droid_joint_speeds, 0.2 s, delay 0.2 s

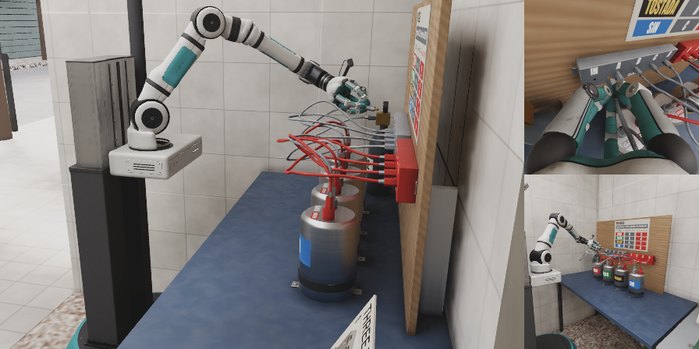R joints -33 29 91 -84 56 -111, 746 205 362, 82 -45 -36, -56 -49 -67, 10, tips 0 -7 145, 10 -2 147, 11 13 146, -10 12 146, -10 -2 147. Torso joints 605. Base. Camera 792 -1510 635, -22 93 -29, 97 23 0

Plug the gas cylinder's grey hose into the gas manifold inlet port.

[0.04, 0.26, -0.12, -0.14, -0.03, -0.21, 1.00, 0.000, 0.000, 0.000, 0.000, 0.000, 0.000, 0.000, 0.000, 0.000, 0.000, 0.000, 0.000, 0.000, 0.000, 0.000, 0.000, 0.000, 0.000, 0.00]
